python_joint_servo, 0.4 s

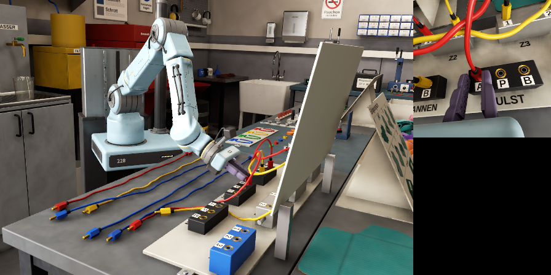R joints -11 48 -7 104 -31 -51 -140, 709 154 59, 72 52 -46, 59 -81 0, 19. Torso joints 522. Camera 1506 -349 393, -87 43 -24, 43 90 4
arm.servo_j([-0.193, 0.845, -0.127, 1.816, -0.549, -0.885, -2.447])
arm.gripper.move(0.019)
torso.move(0.522)

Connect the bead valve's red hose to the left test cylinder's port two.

arm.servo_j([-0.277, 0.613, -0.205, 1.970, -0.567, -0.620, -2.413])
